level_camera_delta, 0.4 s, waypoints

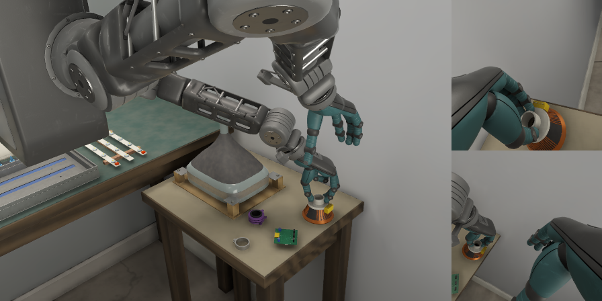R 174 419 757, 0 100 0, 74 0 68, 96, tips 15 -12 123, 21 106 124, 4 106 125, -13 107 122. L 199 656 928, -1 100 1, -100 -1 0, 22, tips 15 -28 124, 23 -65 125, 6 -65 125, -10 -40 60. Base. Camera 714, -3 48 88, 100 6 0

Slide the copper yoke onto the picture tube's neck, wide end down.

L497459503500509500485t502482495i499509498m499510496r500498497
